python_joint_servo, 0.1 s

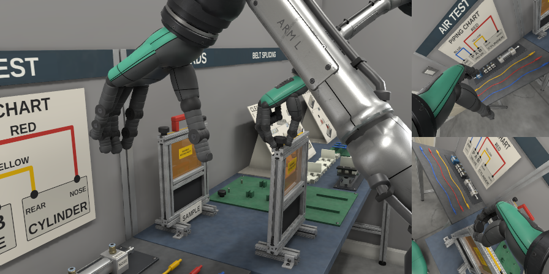R joints 158 19 -127 119 111 -37 55, 398 42 277, -1 0 -100, 84 54 -1, 17, tips 14 26 124, 24 58 126, 6 57 125, -10 43 56, -22 42 50. L joints 9 78 41 109 83 -102 12, 381 459 359, 0 0 -100, -100 0 0, 96, tips 15 12 123, 21 -106 124, 4 -106 125, -13 -107 122, -28 -104 102. Torso joints 295. Base. Camera 105 806 465, 51 -83 -21, -85 -52 -2
right.servo_j([2.751, 0.339, -2.222, 2.072, 1.930, -0.640, 0.954])
right.gripper.move(0.017)
right.move_thumb(0.014, 0.026, 0.124)
right.move_index(0.024, 0.058, 0.126)
right.move_middle(0.006, 0.057, 0.125)
right.move_ring(-0.010, 0.043, 0.056)
right.move_little(-0.022, 0.042, 0.050)
left.servo_j([0.165, 1.366, 0.719, 1.909, 1.457, -1.775, 0.203])
left.gripper.move(0.096)
left.move_thumb(0.015, 0.012, 0.123)
left.move_index(0.021, -0.106, 0.124)
left.move_middle(0.004, -0.106, 0.125)
left.move_ring(-0.013, -0.107, 0.122)
left.move_little(-0.028, -0.104, 0.102)
torso.move(0.295)
base.move(0.000, 0.000, 0.000)

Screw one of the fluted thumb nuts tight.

right.servo_j([2.782, 0.185, -2.164, 2.031, 1.857, -0.915, 1.555])
right.gripper.move(0.002)
right.move_thumb(0.018, 0.037, 0.122)
right.move_index(0.023, 0.051, 0.124)
right.move_middle(0.006, 0.051, 0.123)
right.move_little(-0.021, 0.042, 0.050)
left.servo_j([0.165, 1.367, 0.717, 1.910, 1.457, -1.772, 0.205])
